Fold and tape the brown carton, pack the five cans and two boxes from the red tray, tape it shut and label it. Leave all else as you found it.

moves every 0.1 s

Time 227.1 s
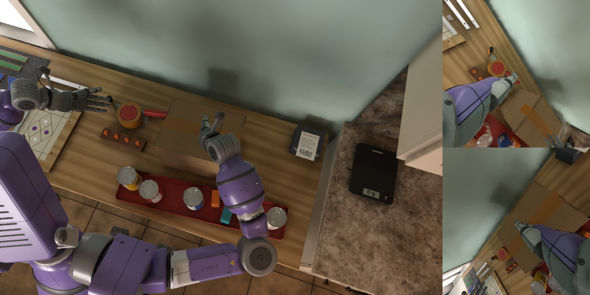C571 R474713348411524539539585536030t555604575i527643597m504653602r483642601e527705252 L411713366596524486514415449028t556396575i526359600m505346602r482355598e305704326

B503461502
B503462501
B503464501
B503466502
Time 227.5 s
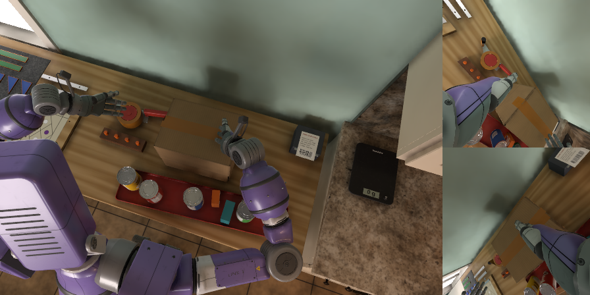C571 R490713345411524538538585536030t555604575i527643597m504653602r483642601e543705249 L426713362596525486514415449028t556396575i526359600m505346602r482355598e321704322

B503467502
B503469502
B502472501
B502474501
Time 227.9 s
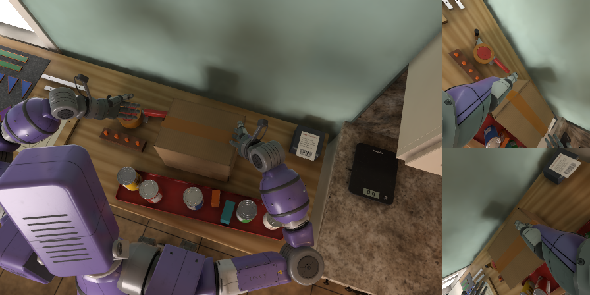C571 R502713343411524538538585536030t555604575i527643597m504653602r483642601e556705247 L438713360596525487515415449028t556396575i526359600m505346602r482355598e333704319

B502477501
B502481501
B501484501
B501486501
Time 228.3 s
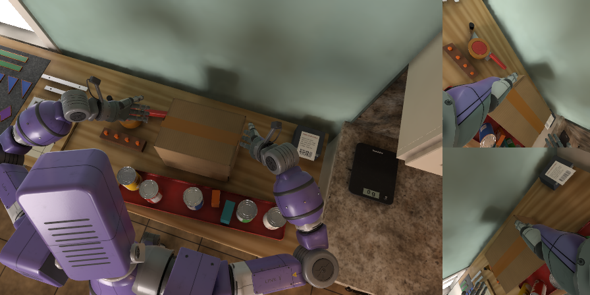C571 R510713341411524538538585536030t555604575i527643597m504653602r483642601e564705245 L446713358596525487515415449028t556396575i526359600m505346602r482355598e341704317

B501489500
B501493500
Li500501500
hold
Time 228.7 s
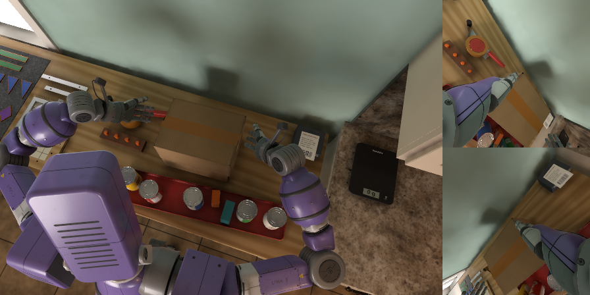C571 R513713340410524537538585536030t555604575i527643597m504653602r483642601e567705245 L450713357596525487515415449028t556396575i526360601m505346602r482355598e344704317

hold
Li501495494
hold
hold
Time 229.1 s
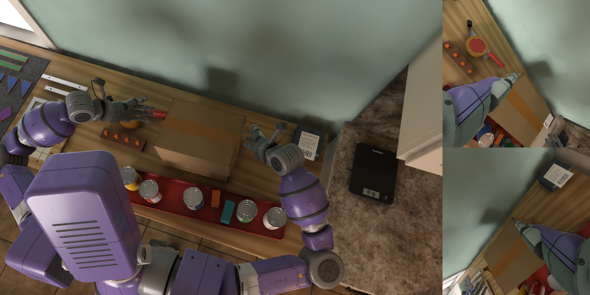C571 R513713340410524537538585536030t555604575i527643597m504653602r483642601e567705245 L449713357596524487515415449027t556396575i526361602m505346602r482355598e344704317

hold
R498522493513500496500 L499523493513500497500
R496543486525501493500 L499544486525499493500
R494549481528500492500 L499548480529500492500
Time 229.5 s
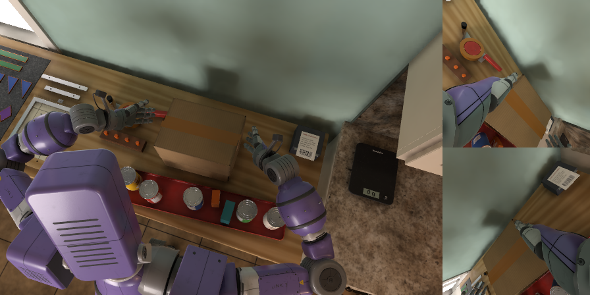C571 R512722339412522542543576550030t555604575i527643597m504653602r483642601e568706235 L449722356597522492512425435028t556396575i527359601m505346602r482355598e339707311

R495541483526500493500 L498541481526500492500
R496537487522500494500 L499537485522501494500e489522477
R496530490517500496500 L500530489517501495500e495524482
R497521492513500497500 L500521492513500496500e498522486
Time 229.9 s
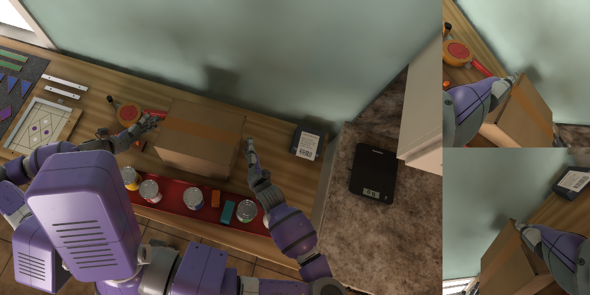C571 R510737333413515548548551571030t555604575i527643597m504653602r483642601e568705224 L449737349599515497505449414028t556396575i527359601m505346602r482355598e334716301

R498518493511500497500 L500518493511500497500e499521487
R497518494511500497500 L500519494510500497500
R496518494511499497500 L500518494511499497500
R496523493512500497500 L500522493513499497500
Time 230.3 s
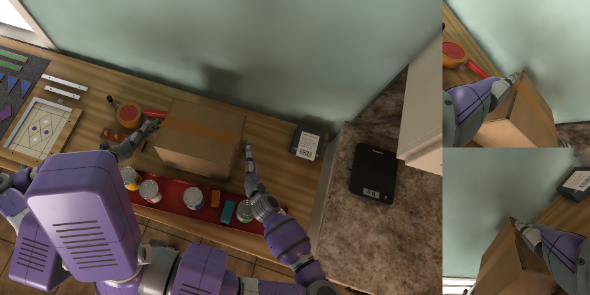C571 R509744330414510549549537579030t555604575i527643597m504653602r483642601e566713221 L449744346599510499503463407028t556396575i527359601m505346602r482355598e334725295

R496529491515500496500 L501527491515500496500
R497534490518501495500 L502533489518500495500
R494531493515501496500 L504532489514500496500
R488525498508501498500 L509526491508499498500
